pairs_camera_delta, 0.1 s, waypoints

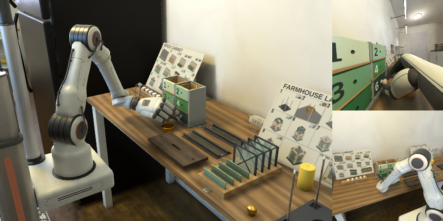R 52 30 1598, 81 51 31, 45 -18 -88, 6, tips 22 48 176, 22 86 178, 10 64 89, -14 61 80, -31 59 72. Base. Camera 694, -2 -92 -39

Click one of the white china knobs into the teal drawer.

position x=+4 y=-1 z=+2 grip=-6 thumb thumb_x=+2 thumb_y=+16 thumb_z=-5 index index_x=+2 index_y=-15 index_z=-5 middle middle_x=+0 middle_y=+0 middle_z=+0 ring ring_x=-1 ring_y=+0 ring_z=+0 little little_x=+1 little_y=+0 little_z=+0 | base forward=+1 left=-1 turn_left=+0.0
